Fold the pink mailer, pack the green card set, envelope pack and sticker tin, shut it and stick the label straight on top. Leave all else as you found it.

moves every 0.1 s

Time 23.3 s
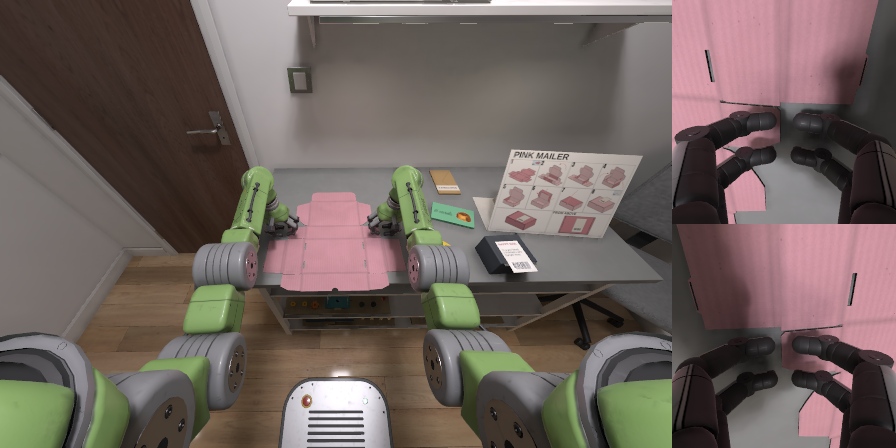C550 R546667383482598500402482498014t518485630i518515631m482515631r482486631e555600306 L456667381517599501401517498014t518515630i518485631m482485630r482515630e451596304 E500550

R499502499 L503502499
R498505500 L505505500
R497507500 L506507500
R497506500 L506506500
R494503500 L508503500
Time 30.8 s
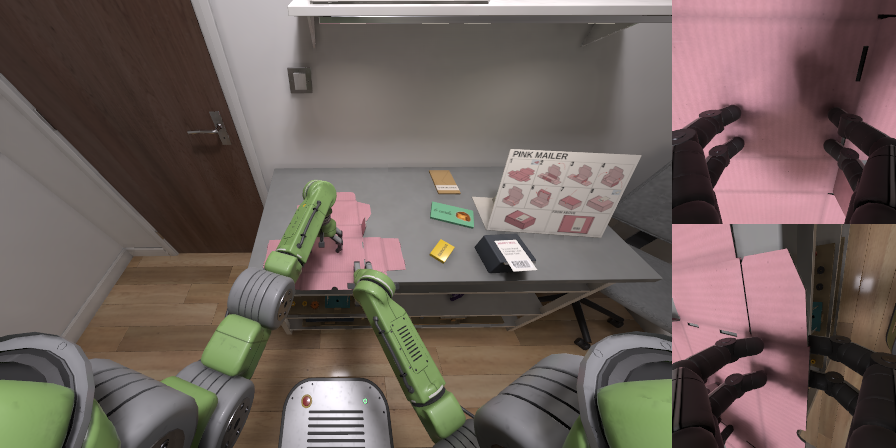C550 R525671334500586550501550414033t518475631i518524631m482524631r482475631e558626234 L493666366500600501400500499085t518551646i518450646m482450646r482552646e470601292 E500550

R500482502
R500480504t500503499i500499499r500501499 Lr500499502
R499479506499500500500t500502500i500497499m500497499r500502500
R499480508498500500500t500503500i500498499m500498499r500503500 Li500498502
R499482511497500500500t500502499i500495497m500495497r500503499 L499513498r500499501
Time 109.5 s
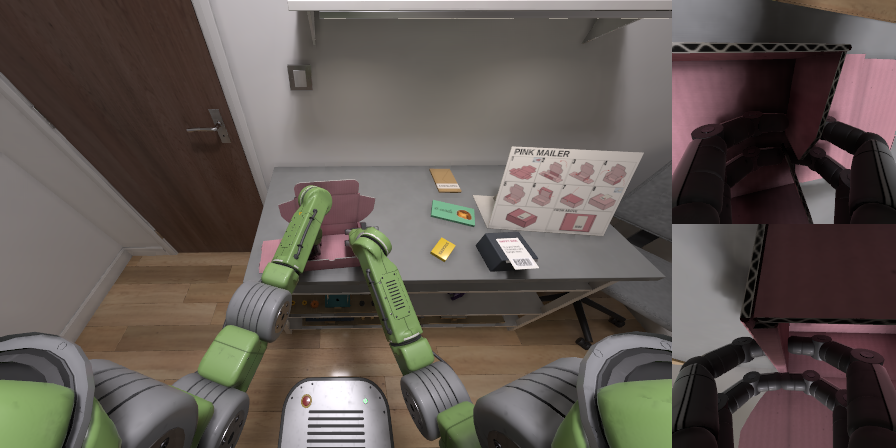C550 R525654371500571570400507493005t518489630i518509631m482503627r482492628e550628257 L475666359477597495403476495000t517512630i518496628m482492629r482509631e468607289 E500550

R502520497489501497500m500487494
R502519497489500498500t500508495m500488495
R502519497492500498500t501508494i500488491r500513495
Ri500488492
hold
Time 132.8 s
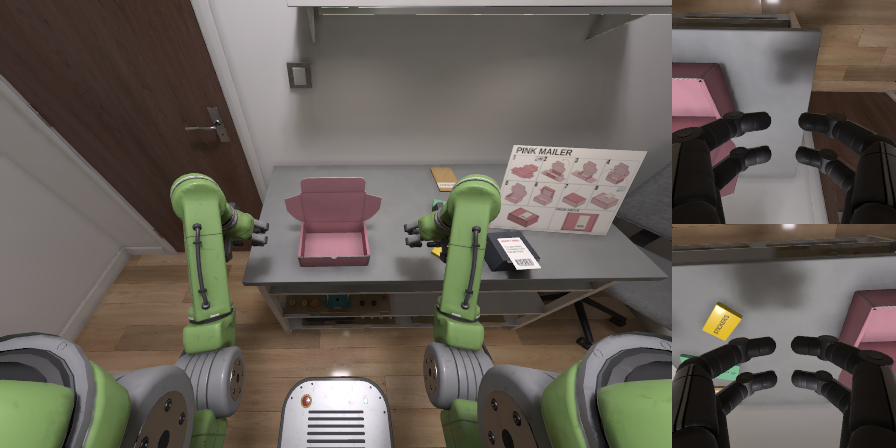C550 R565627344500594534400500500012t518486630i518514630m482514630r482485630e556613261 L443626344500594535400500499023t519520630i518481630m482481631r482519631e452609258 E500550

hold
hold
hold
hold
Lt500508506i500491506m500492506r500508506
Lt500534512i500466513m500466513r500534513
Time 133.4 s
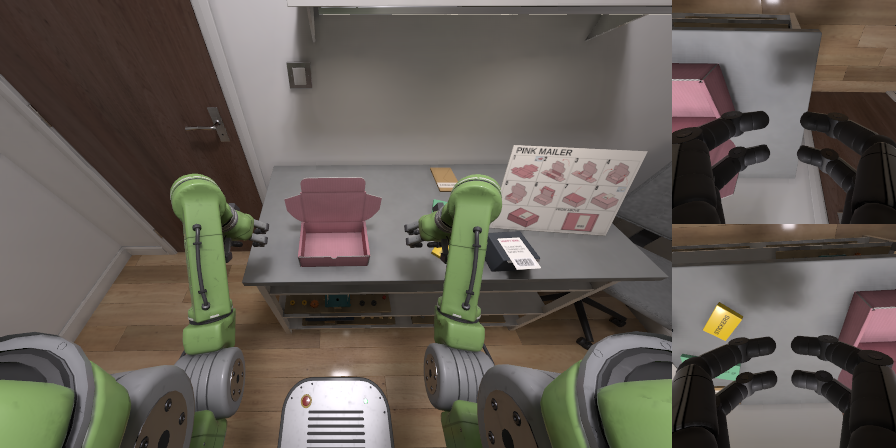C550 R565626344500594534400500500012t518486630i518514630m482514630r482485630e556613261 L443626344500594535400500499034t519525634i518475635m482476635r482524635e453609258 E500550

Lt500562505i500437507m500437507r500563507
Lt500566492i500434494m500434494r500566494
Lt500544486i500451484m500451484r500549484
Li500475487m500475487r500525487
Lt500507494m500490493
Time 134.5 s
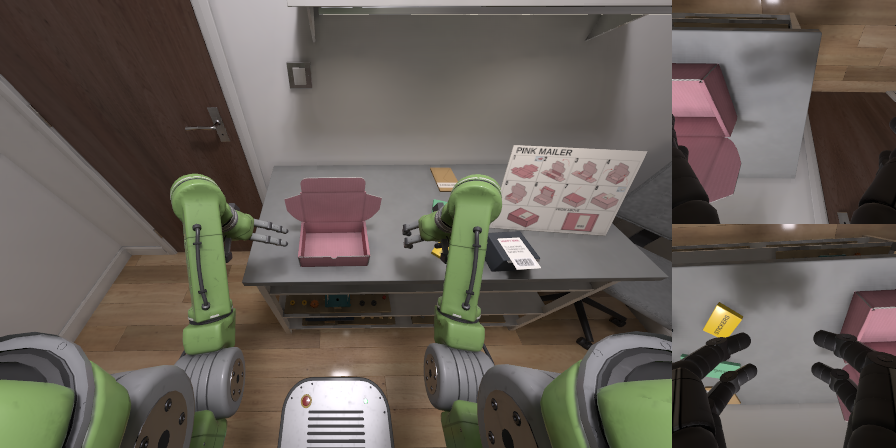C550 R565626344500594534400500500086t518448644i518549646m482550646r482450646e556613261 L443626344500594535400500499126t519599628i518397629m482399629r482603629e453609258 E500550

Rt500452484i500553483m500553483r500448483
Rt500478487
Rt500492494
Rr500497497
Rm500500499
B499497503
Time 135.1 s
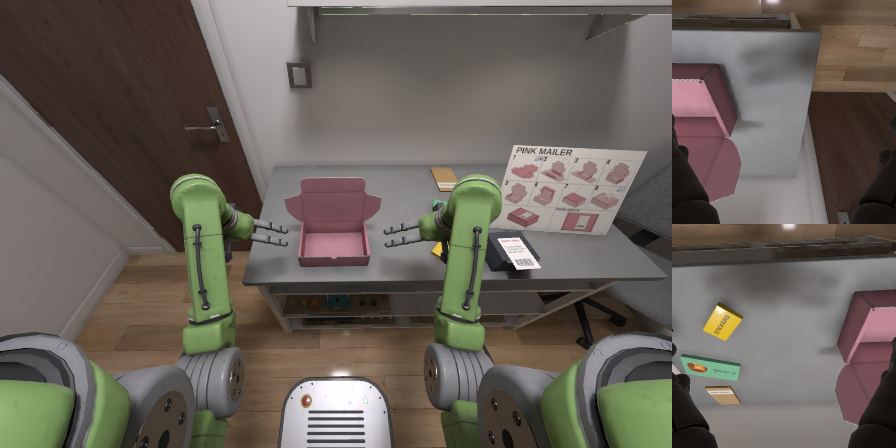C550 R565626344500594534400500500126t518399627i518602629m482602629r482398629e556613261 L443626344500594535400500499126t519599628i518397629m482399629r482603629e453609258 E500550

B497491508
B495484516
B494477523
B492470529
B490463535
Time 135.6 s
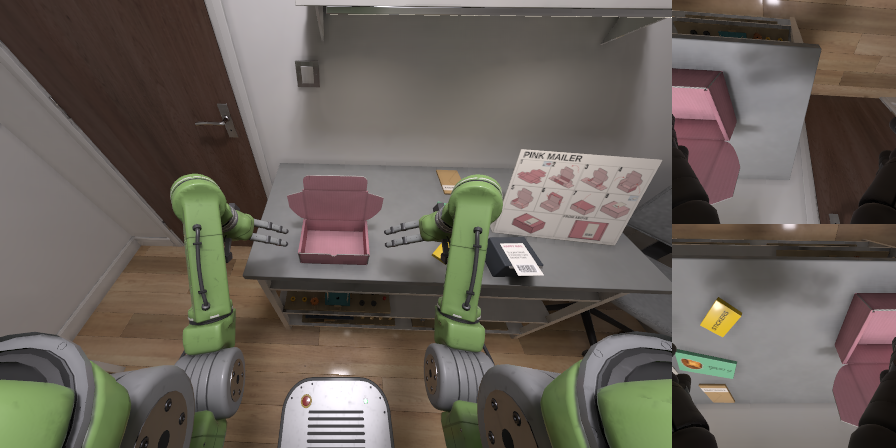C550 R566626344500594534400500500126t518399627i518602629m482601629r482399630e557613261 L443626344500594535400500500126t519599628i518397629m482399629r482603629e453609258 E500550

B489456541
R501500499 B488451547
B487446552
B485441557
B485436561
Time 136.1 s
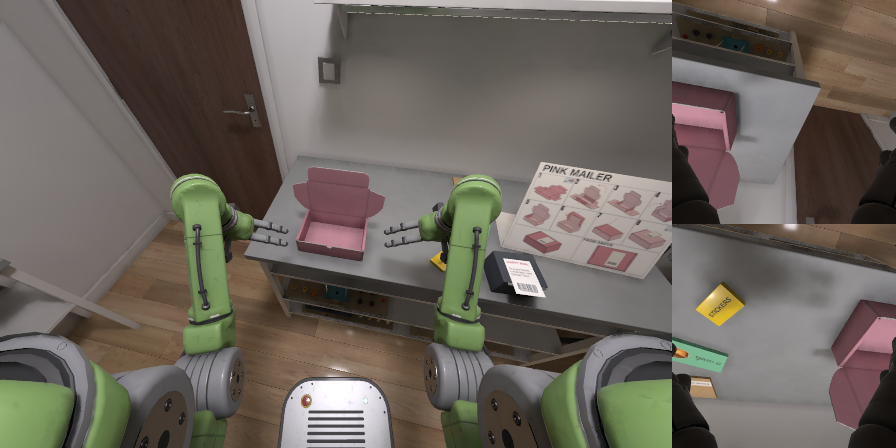C550 R565626344500594534400500500126t518399627i518602629m482601629r482399630e557613261 L443626344500594535400500500126t519599628i518397629m482399629r482603629e453609258 E500550

B484433565
B484430567
B483428569
B483426571
B483426572
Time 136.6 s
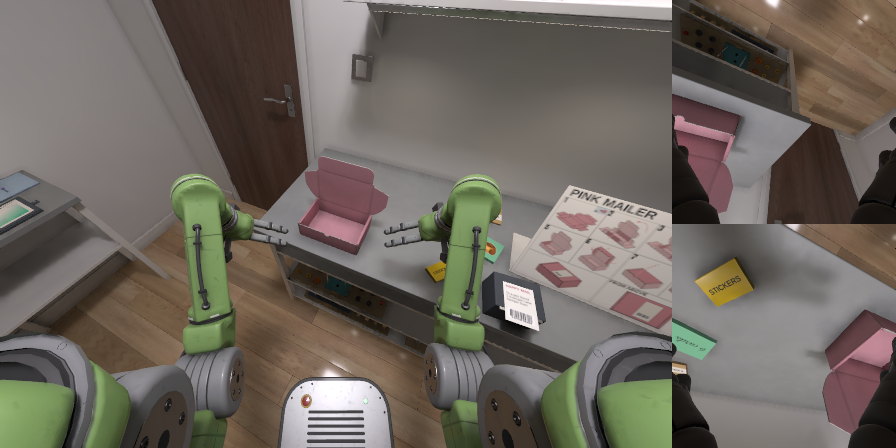C550 R565626344500594534400500500126t518399627i518602629m482601629r482399630e557613261 L443626344500594535400500500126t519599628i518397629m482399629r482603629e453609259 E500550

B483425572
B483426571
B484427570
B484430568
B484433565
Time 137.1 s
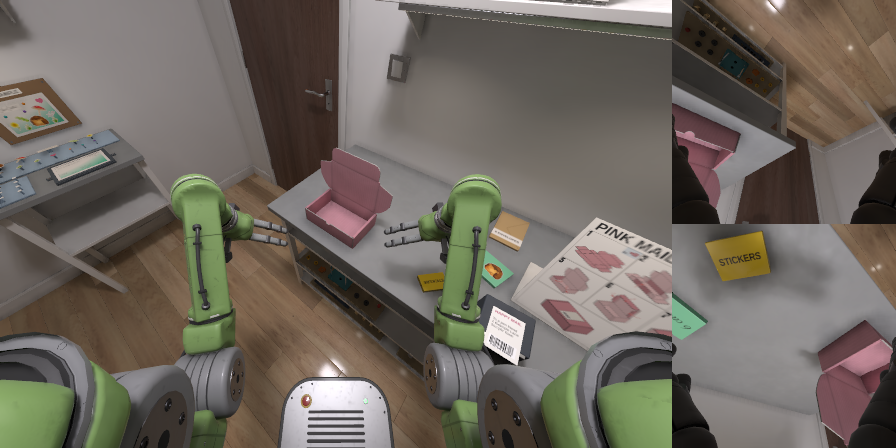C550 R565626344500594534400500500126t518399627i518602629m482601629r482399630e556613262 L443626344500594535400500499126t519599628i518397629m482399629r482603629e452609259 E500550

B484436561
B486440557
B487444553
B488450549
B488456543
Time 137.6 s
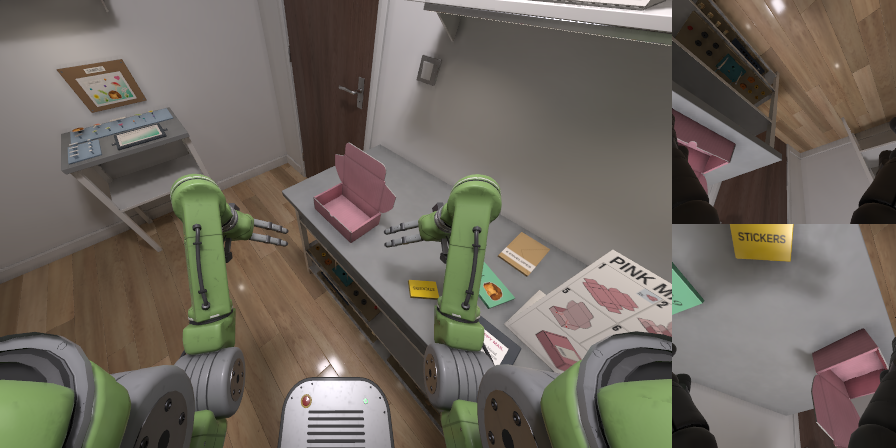C550 R565626344499594534400500500126t518399627i518602629m482601629r482399630e556613261 L442626344500594535400500499126t519599628i518397629m482399629r482603629e452609259 E500550

B490462537
B491468531
B493475524
B495482517
B497490510
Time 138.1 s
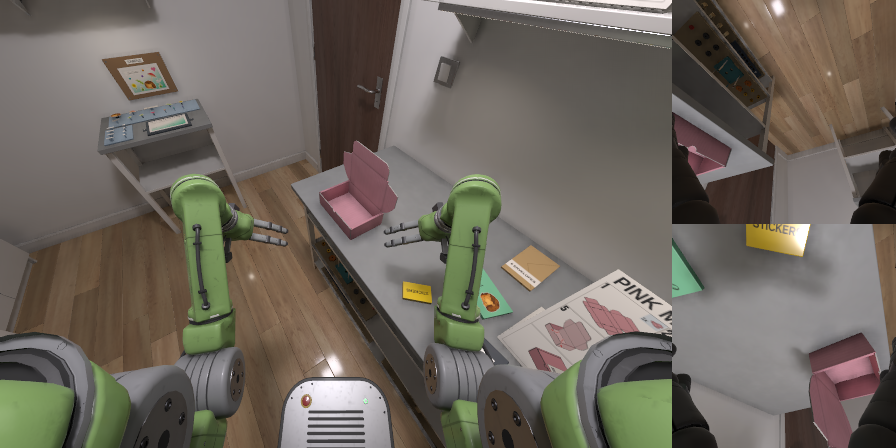C550 R565626344499594534400500500126t518399627i518602629m482601629r482399630e555613261 L442626344500594535400500499126t519599628i518397629m482399629r482603629e452609259 E500550

hold
hold
hold
hold
hold
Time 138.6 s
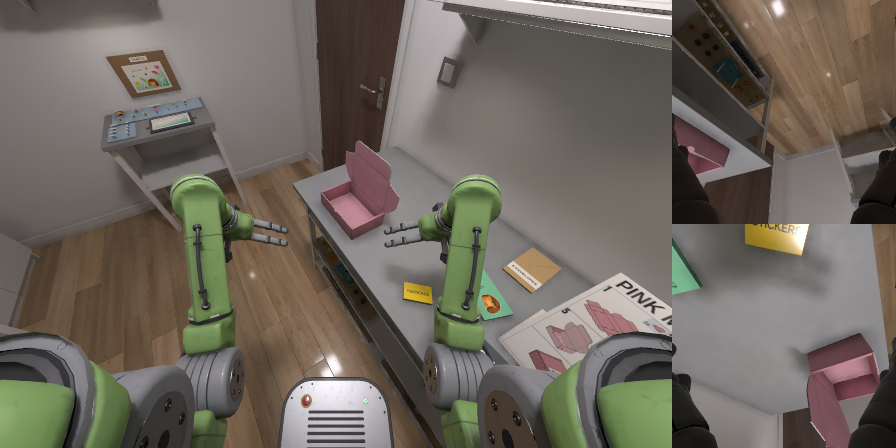C550 R565626344500594534400500500126t518399627i518602629m482601629r482399630e557613261 L443626344500594534400500499126t519599628i518397629m482399629r482603629e453609258 E500550

hold
hold
hold
hold
B502501500
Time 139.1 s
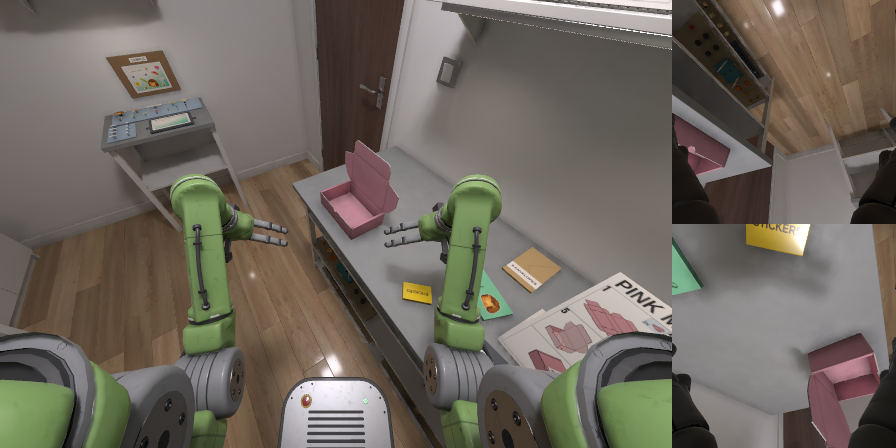C550 R565626344500594534400500500126t518399627i518602629m482601629r482399630e556613261 L443626344500594535400500499126t519599628i518397629m482399629r482603629e453609258 E500550

B511506500
B524514500
B535521500
B538523500
B533520500
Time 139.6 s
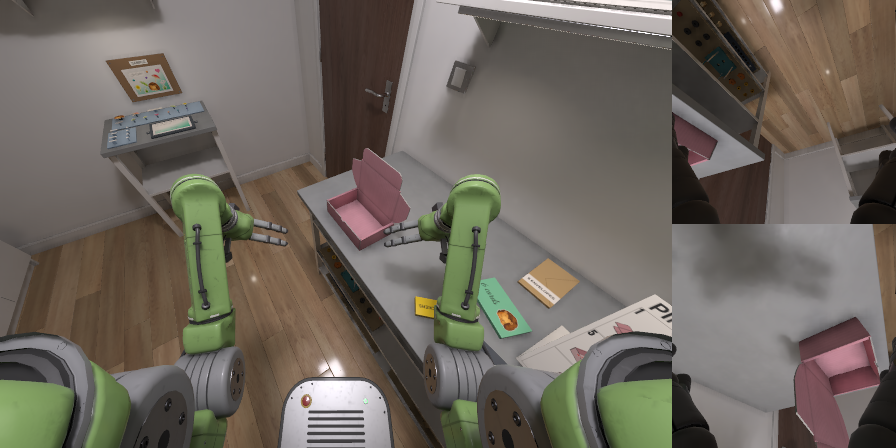C550 R565627344500594534400500499126t518399627i518602629m482601629r482399630e558613259 L443626344500594534400500499126t519599628i518397629m482399629r482603629e454609256 E500550

B520512500
hold
hold
hold
hold
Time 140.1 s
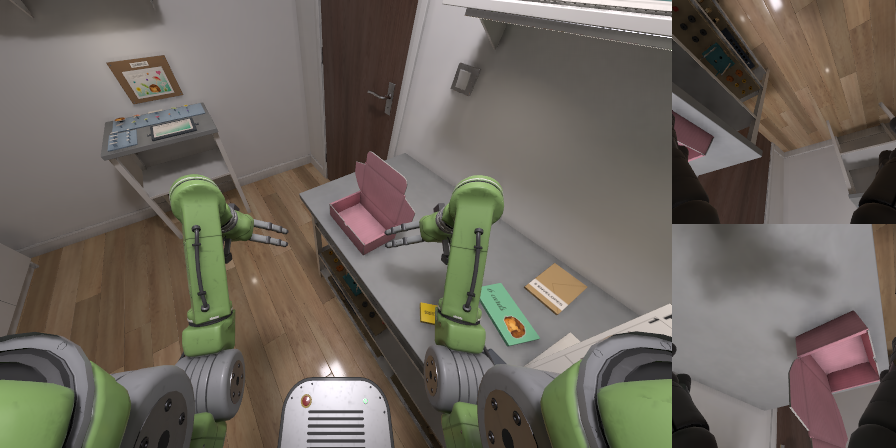C550 R565626344499594535400499500126t518399627i518602629m482601629r482399630e555613262 L442625344500594535400500500126t519599628i518397629m482399629r482603629e451609260 E500550

hold
hold
hold
hold
hold
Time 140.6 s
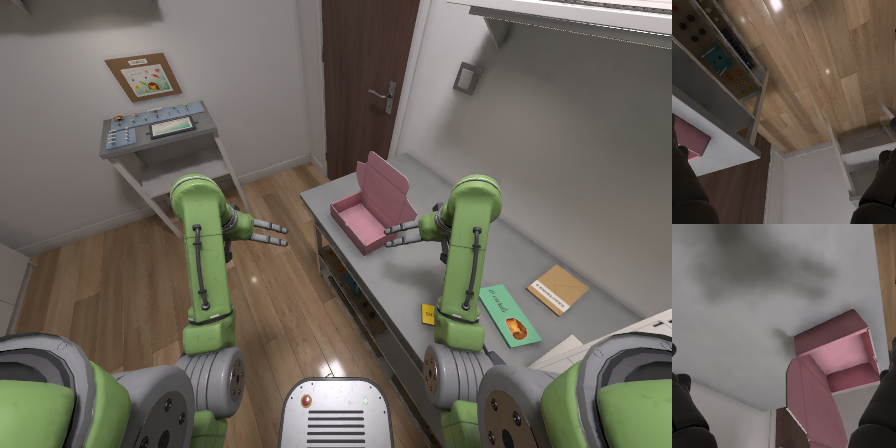C550 R565626344500594534400500500126t518399627i518602629m482601629r482399630e556613261 L443626344500594534400500500126t519599628i518397629m482399629r482603629e453609258 E500550

hold
R522501501499497497500
R544503503498495494500
R557504503498494492500
R558504501499493492500
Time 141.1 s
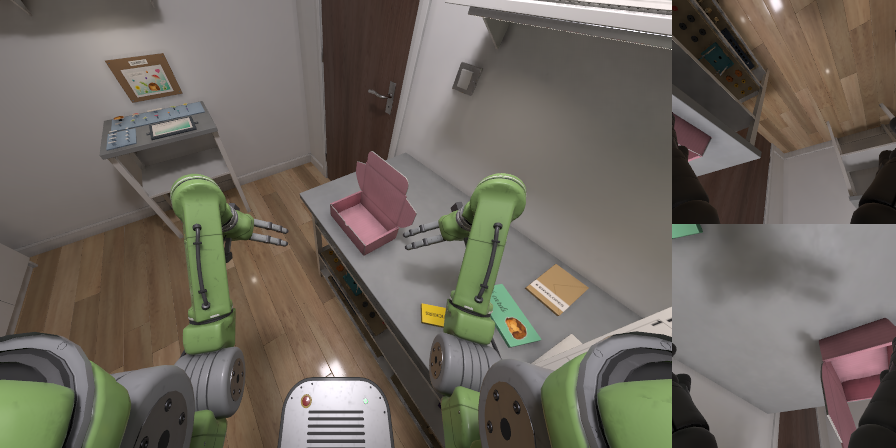C550 R583628345505595532401507492126t518399627i518602629m482601629r482399630e560613264 L443626344500594534400500500126t519599628i518397629m482399629r482603629e453609258 E500550

R558503499499493492500
R557502497498493491500e516498510
R556502495498494491500e517498508
R555503493498494492500e518501507
R554504489497494492500
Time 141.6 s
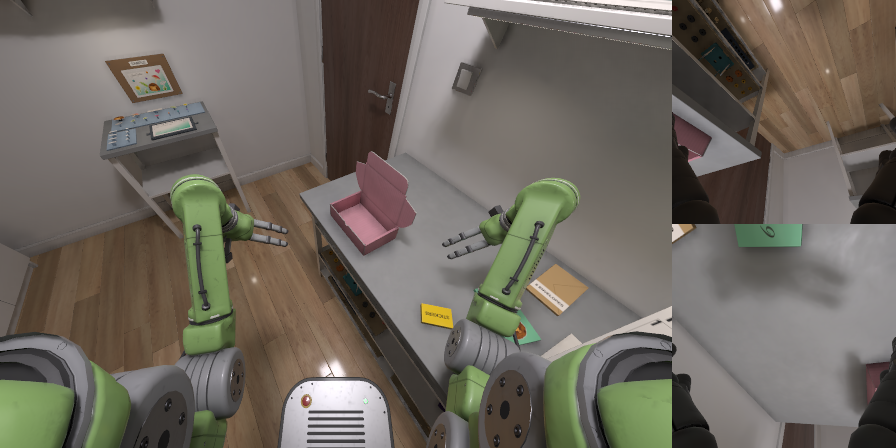C550 R611629344513595530404519480126t518399627i518602629m482601629r482399630e569613270 L443626344500594535400500500126t519599628i518397629m482399629r482603629e452609258 E500550

R554503486497494493500
R554502483496494493500
R553502480496494493500
R553503478496494493500
R553503478496495493500
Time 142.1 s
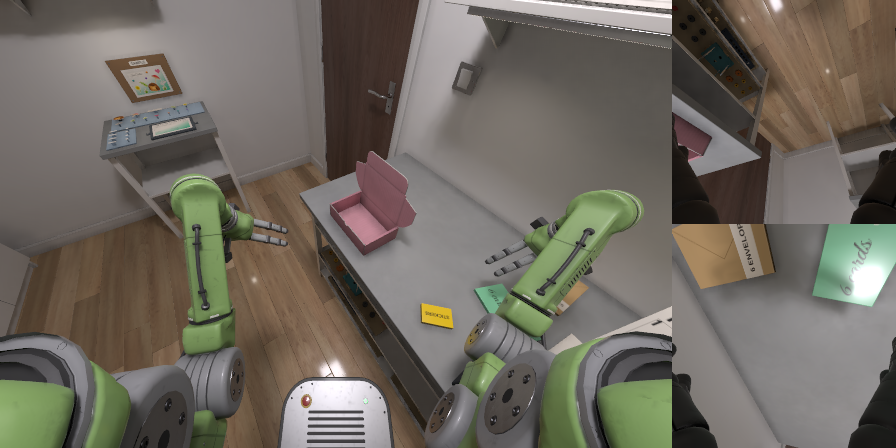C550 R639631335520595525410528467126t518399627i518602629m482601629r482399630e580613272 L443626344500594535400500500126t519599628i518397629m482399629r482603629e452609258 E500550

R552505479496495493500
R551508480496494494500
R551513483494494499500
R551517486491495504500
R551522489489496507500
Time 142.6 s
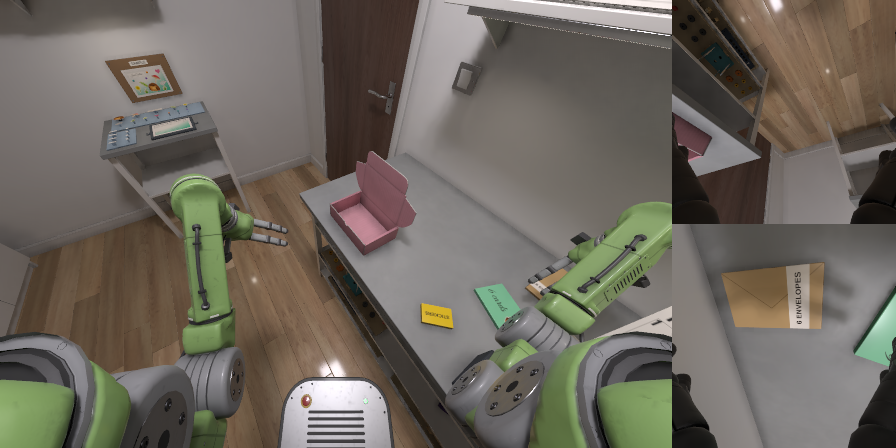C550 R665638326518597516414523455126t518399627i518602629m482601629r482399630e595611274 L443626344500594535400500500126t519599628i518397629m482399629r482603629e452609258 E500550

R548524491489496508500
R534517493492497506500
R519508496
R506502497499500500500
R500499498500500499500
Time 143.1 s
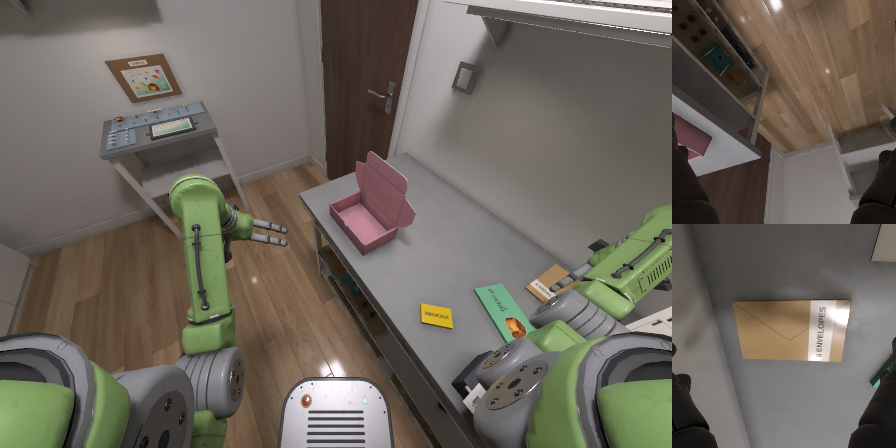C550 R678645324509599507414512451126t518399627i518602629m482601629r482399630e609602279 L442626344500594535400500499126t519599628i518397629m482399629r482603629e452609258 E500550

R499499499
hold
hold
hold
hold
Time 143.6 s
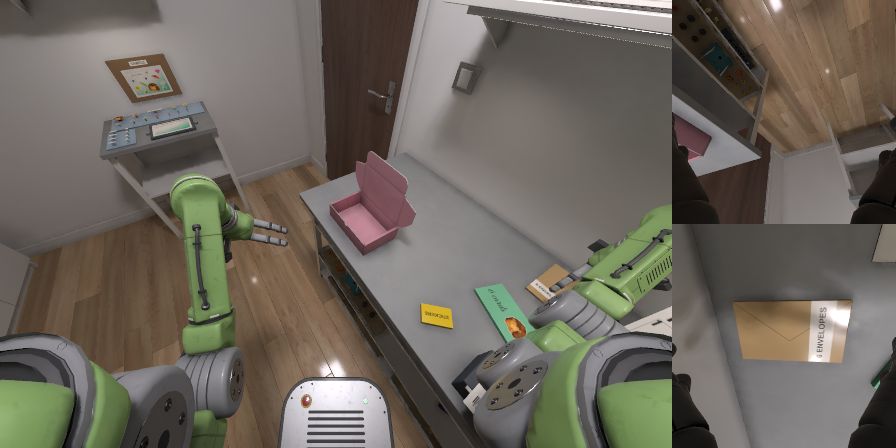C550 R678645324510599507414512451126t518399627i518602629m482601629r482399630e609602279 L442626344500594535400500499126t519599628i518397629m482399629r482603629e452609258 E500550

R497498499
R497497499
hold
hold
hold
R499515501498500503500
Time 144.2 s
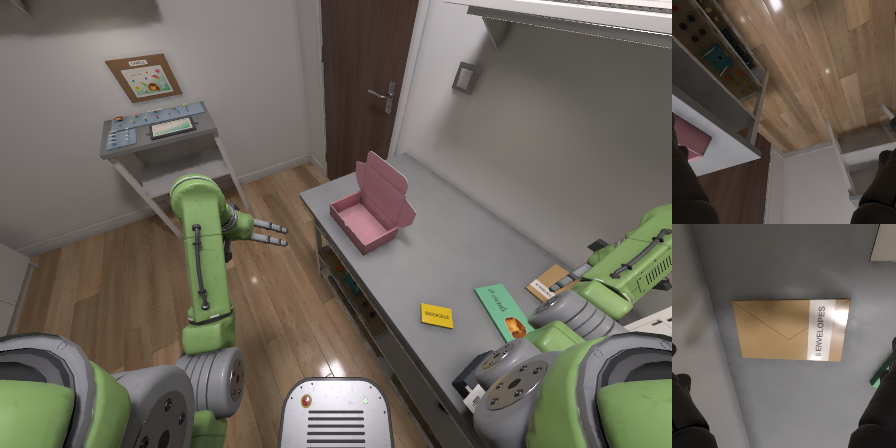C550 R677644324510599507414512451126t518399627i518602629m482601629r482399630e609602279 L442626344500594535400500499126t519599628i518397629m482399629r482603629e452609258 E500550

R499531502496500506500
R500537503495500507500
R500530503496500506500
R499517501
R499505499500500501500
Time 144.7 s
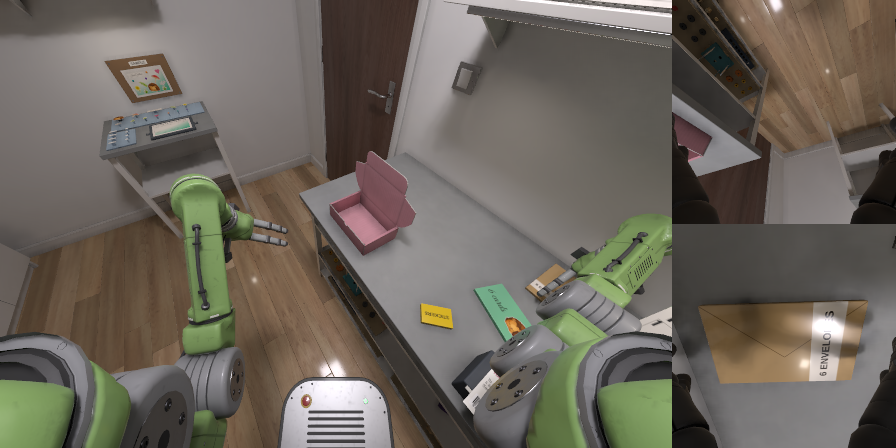C550 R677659325500600500413500450126t518399627i518602629m482601629r482399630e613600282 L442626344500594534400500500126t519599628i518397629m482399629r482603629e452609258 E500550

hold
hold
R499505499
R499510500
R499513500
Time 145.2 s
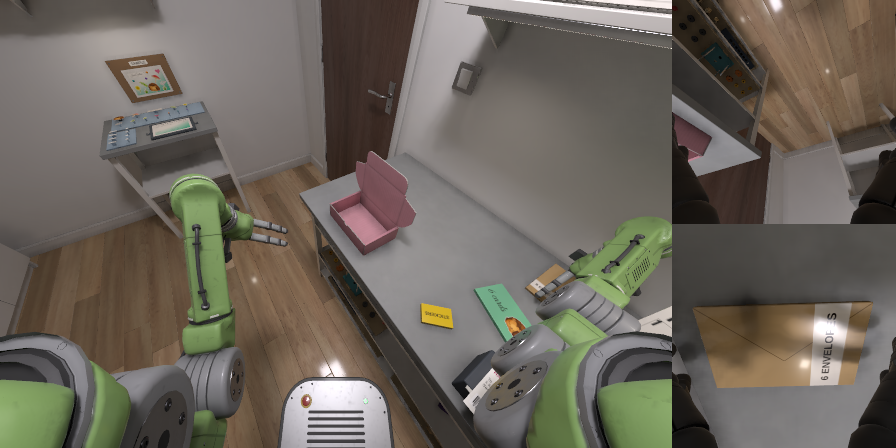C550 R677662326500600500413500450126t518399627i518602629m482601629r482399630e613600282 L442626344500594535400500499126t519599628i518397629m482399629r482603629e452609258 E500550

R499511499
R499507499
hold
hold
Rt500503502i500497502m500497502r500503502
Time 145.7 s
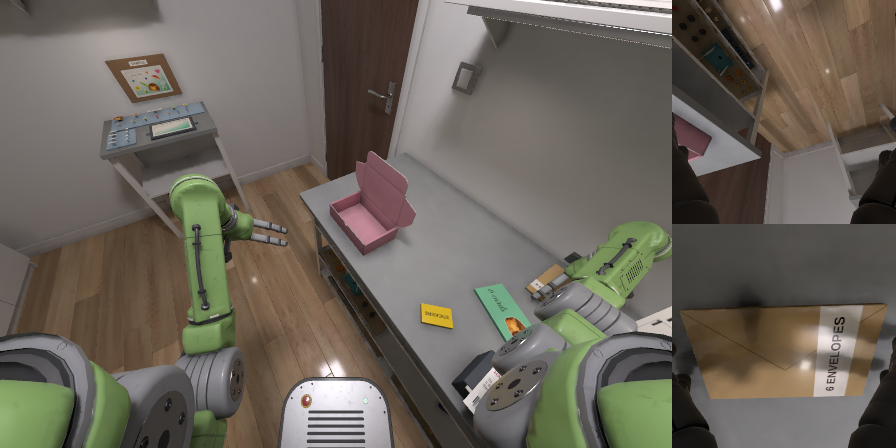C550 R677665326500600500413500450126t518399627i518602629m482601629r482399630e613601282 L442626344500594535400500499126t519599628i518397629m482399629r482603629e452609258 E500550

Rt500508507i500490505m500490506r500510506
Rt500512510i500487507m500487508r500513508
Rt500512510i500489507m500487508r500512508
Rt500505504i500496503m500496503r500503503
Rt500504501i500492505m500492504r500507504
Rt500510504i500482509m500482509r500517508
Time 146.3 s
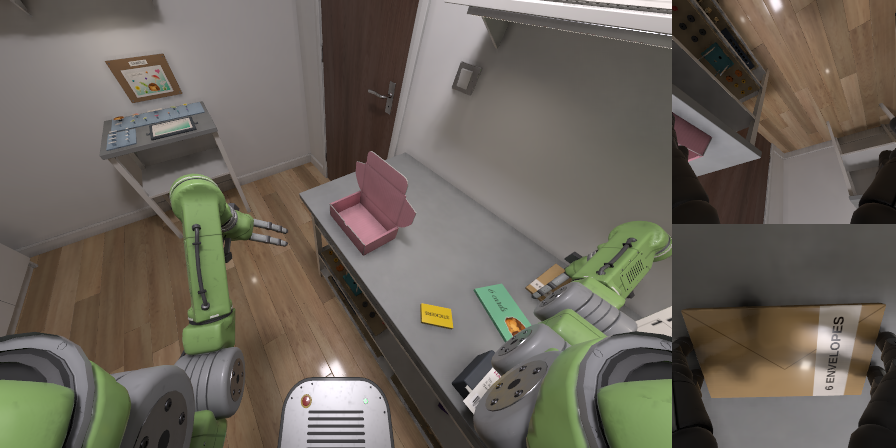C550 R678665326500600501413500450126t518409636i518591636m482591636r482409637e613601282 L442626344500594535400500499126t519599628i518397629m482399629r482603629e452609258 E500550

Rt500515507i500474511m500474511r500525510
Rt500514506i500475510
hold
Rt500513506i500477509
Rm500477509
hold
R499498499
R499486499501500498500
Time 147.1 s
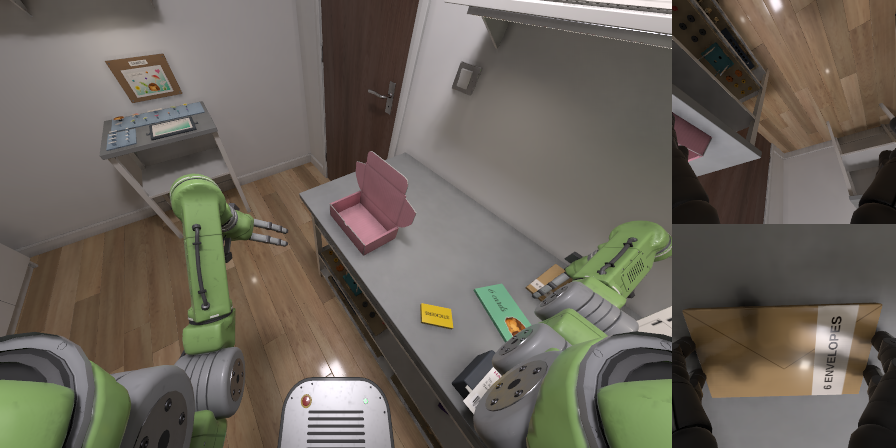C550 R677664325500600500413500450126t518411636i518588637m482588637r482411637e613601283 L442626344500594535400500499126t519599628i518397629m482399629r482603629e452609258 E500550

R498473499501500497500
R494465499502500497500
R489464500503501497500e489504497
R480464501506502494500e481516492
R470464503509503491500e469522488 Le500501501
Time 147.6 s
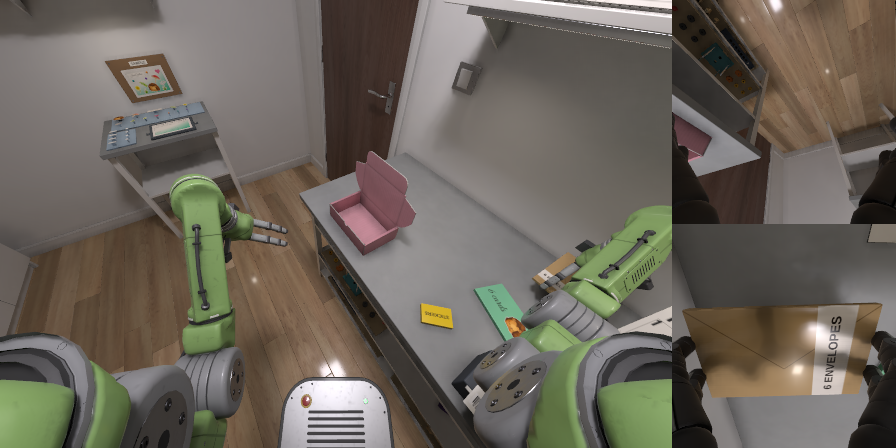C550 R672647326509599507413511452126t518411636i518588637m482588637r482411637e607605280 L442626344500594534400500499126t519599628i518397629m482399629r482603629e452609258 E500550

R460465504511504490500t500514506i500479509m500478509r500523509
R455466506511504490500
R452472508510504492500
R451477511508505496500
R449484515506505501500
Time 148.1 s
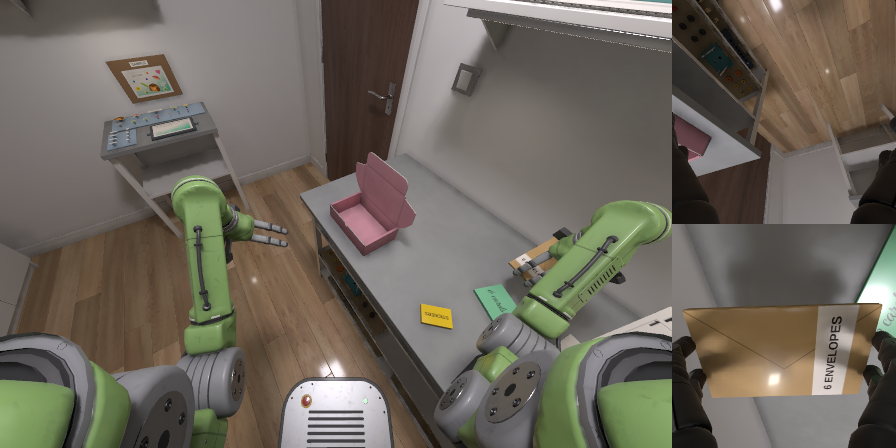C550 R650633331524594523412531463126t518412636i518588637m482588637r482412637e588615273 L443627344500594535400500499126t519599628i518397629m482399629r482603629e452610258 E500550

R448489518505506505500
R447494519504506507500
R447496520504506507500
R446496519504505507500
R445496517504505507500
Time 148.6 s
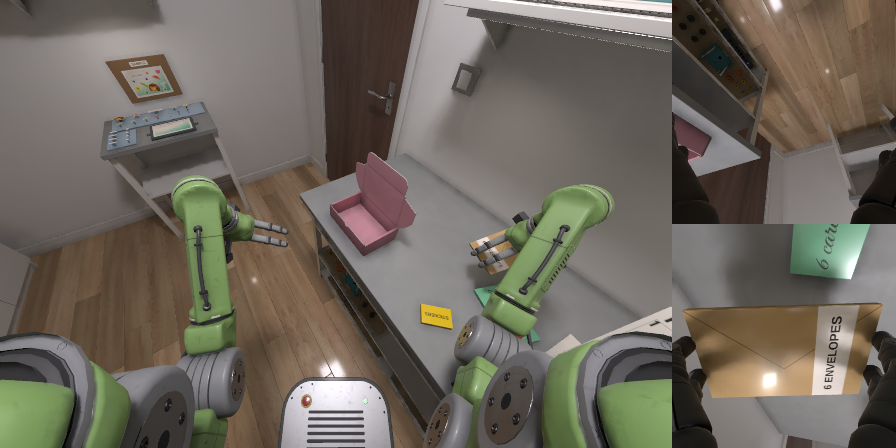C550 R623630341518594528406525475126t518412636i518588637m482588637r482412637e575614271 L443627344500594534400500499126t519599628i518397629m482399629r482603629e452610258 E500550

R445496515504506507500
R444496512504506507500
R444496508503506507500
R444496505502506508500
R443496502502506509500
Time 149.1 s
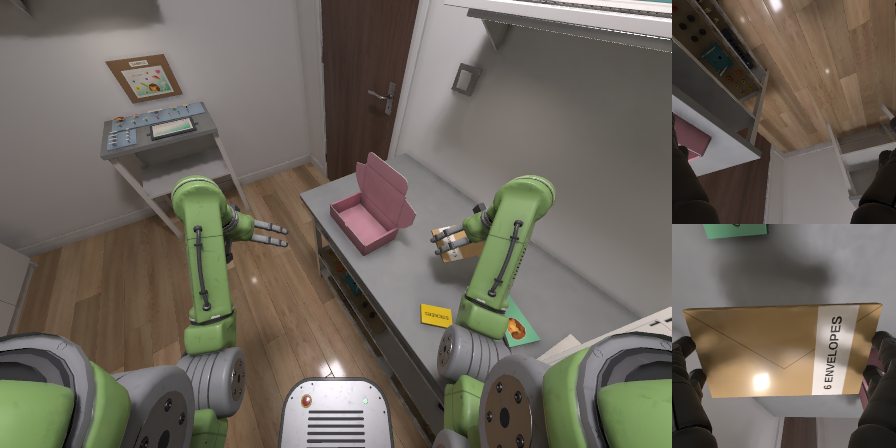C550 R595628346510594532402515487126t518412636i518588637m482588637r482412637e564613267 L443627344500594534400500499126t519599628i518397629m482399629r482603629e452610258 E500550

R443496499502507509500i500480508r500524509e484499490
R443496497502507509500e485503490
R444497497502506509500e487504492
R452497497501505508500e490502493
R462498497501504506500e492500495
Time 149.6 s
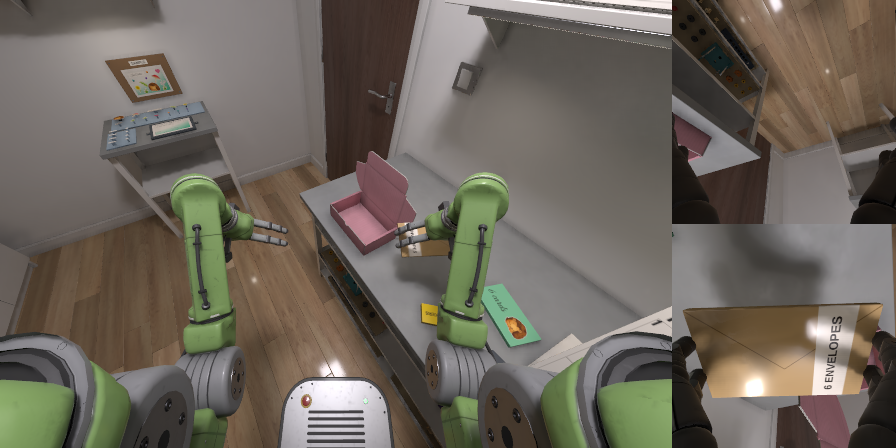C550 R568625345502594534400502498126t518412637i518588637m482588637r482412637e557612262 L443626344500594535400500499126t519599628i518397629m482399629r482603629e453609259 E500550

R478499498e496499497
R492500499e499500500
Re501500502
hold
R500499499500500501500
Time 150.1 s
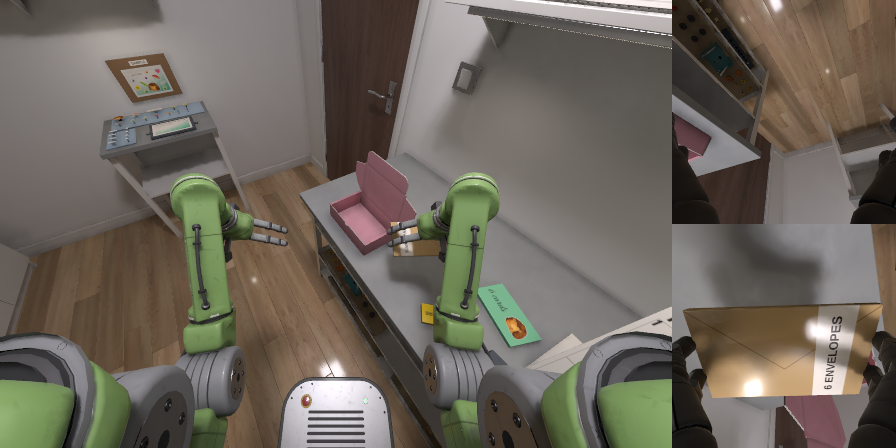C550 R564625344500594535400500499126t518412637i518588637m482588637r482412637e556612261 L443626344500594535400500499126t519599628i518397629m482399629r482603629e452609259 E500550

hold
B500500498
B499501492
B498501483
B496501472
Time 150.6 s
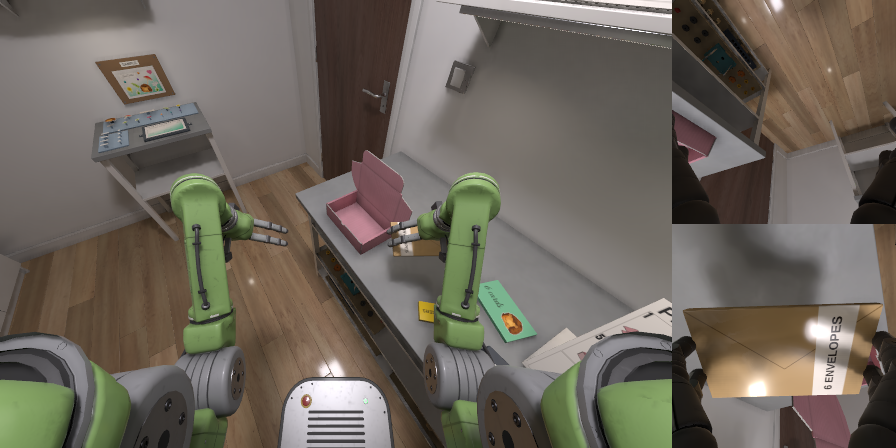C550 R564625344500594534400500499126t518412637i518588637m482588637r482412637e556612262 L443626344500594534400500499126t519599628i518397629m482399629r482603629e452609258 E500550

B495501463
B494502454
B493503447
B492503439
B491504432
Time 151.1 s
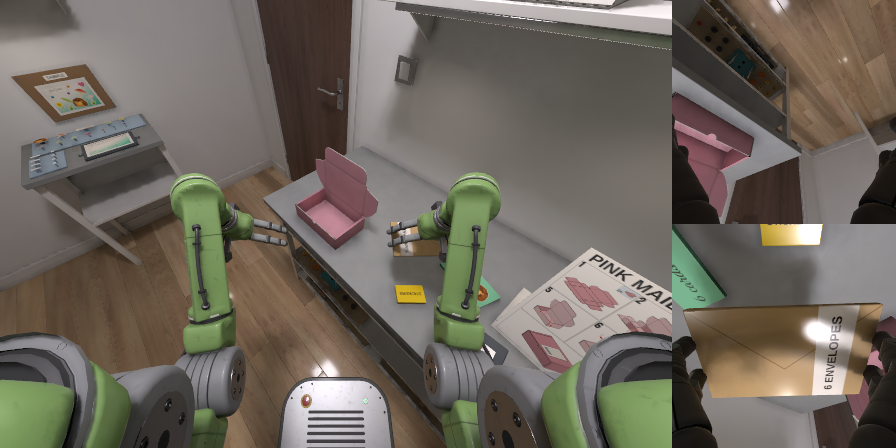C550 R564625344499594534400500499126t518412637i518588637m482588637r482412637e555612263 L443626344500594534400500499126t519599628i518397629m482399629r482603629e452609258 E500550

B491504426
B490504422
B490504419
B489505416
B489505414
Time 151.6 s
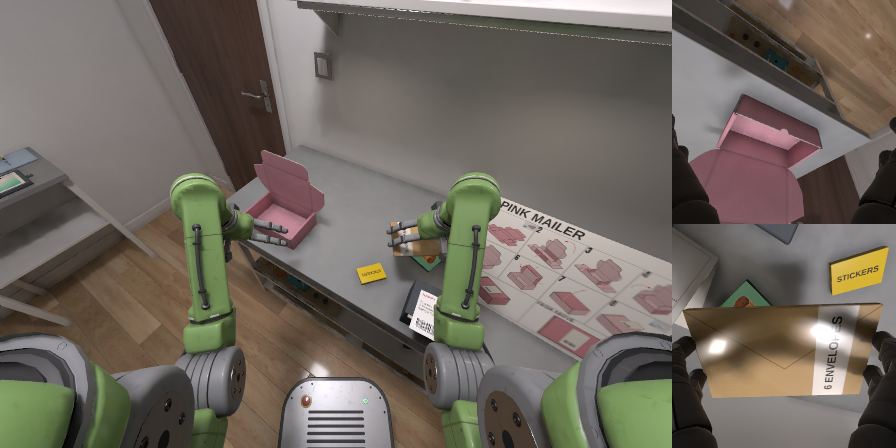C550 R564625344499594534400500499126t518412637i518588637m482588637r482412637e555612263 L443626344500594534400500499126t519599628i518397629m482399629r482603629e451609257 E500550

B489505414
B489504414
B489504416
B489504419
B490504423
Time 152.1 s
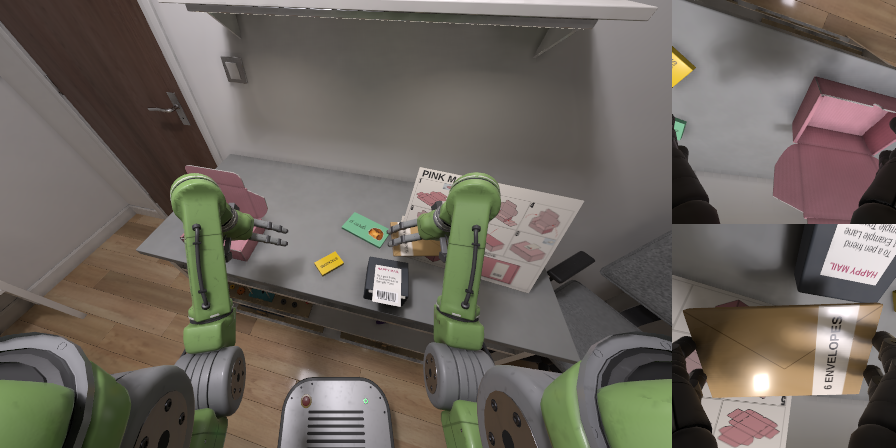C550 R564625344499594534400499499126t518412637i518588637m482588637r482412637e555612263 L443626344500594534400500499126t519599628i518397629m482399629r482603629e451609258 E500550

B491504428
B492504434
Rt500514507i500481508m500478509r500524510 B492503441
B493502449
B494502457
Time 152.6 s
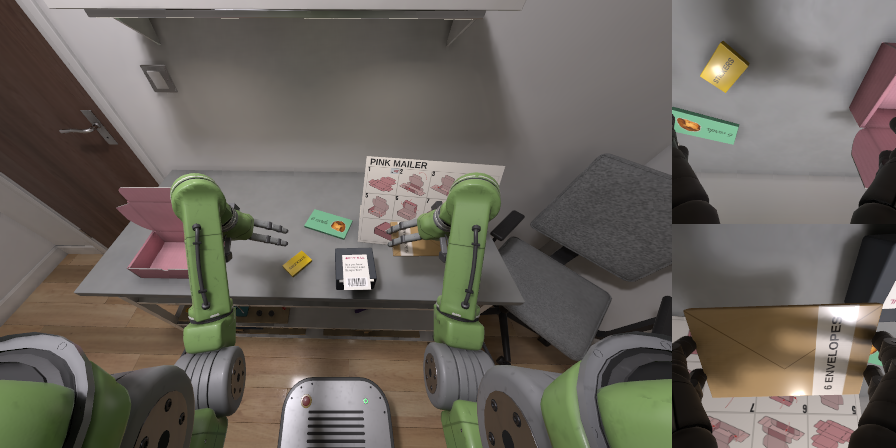C550 R564625344499594535400500499126t518412637i518588637m482588637r482412637e556612262 L443626344500594534400500499126t519599628i518397629m482399629r482603629e452609258 E500550

B496502466
B497501475
B498501485
hold
hold
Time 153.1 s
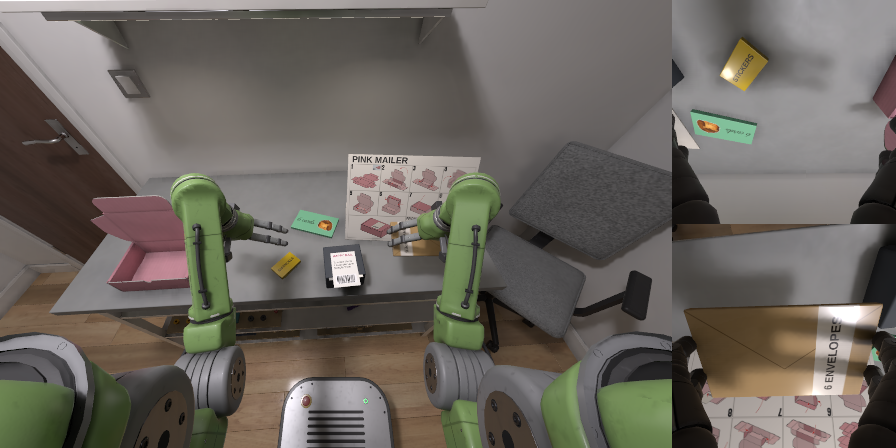C550 R564625344499594534400500499126t518412637i518588637m482588637r482412637e556612261 L443626344500594534400500499126t519599628i518397629m482399629r482603629e452609259 E500550

hold
hold
L502500502
Re500499500 L513503517500504501500e501504518
L526506534500508501500
